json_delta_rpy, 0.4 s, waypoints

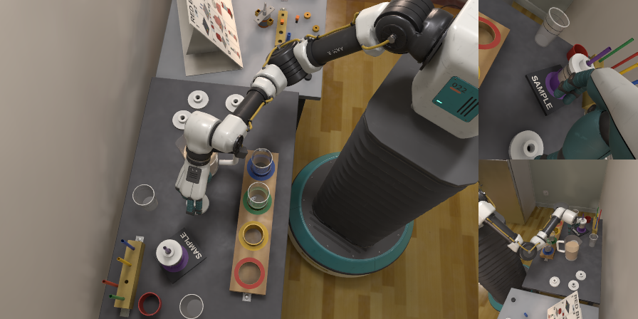R 479 -388 151, -2 1 -100, 95 33 -1, 76, tips 15 2 125, 24 92 125, 7 92 125, -9 40 66, -22 39 59. Base. Camera 682 -113 1275, -29 -21 -93, -59 80 0

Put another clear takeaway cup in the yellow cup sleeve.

{"arm": {"position": {"x": 82.8, "y": -132.7, "z": -7.2}, "rotation": {"roll": -0.6, "pitch": -1.2, "yaw": -29.4}, "thumb": {"thumb_x": 0.0, "thumb_y": -0.1, "thumb_z": 0.0}, "index": {"index_x": -0.1, "index_y": 0.3, "index_z": -0.1}, "middle": {"middle_x": 0.0, "middle_y": 0.2, "middle_z": 0.0}, "ring": {"ring_x": 0.0, "ring_y": 0.1, "ring_z": 0.0}, "little": {"little_x": 0.1, "little_y": 0.0, "little_z": -0.3}}, "base": {"forward": -0.3, "left": 0.1, "turn_left": 0.0}}
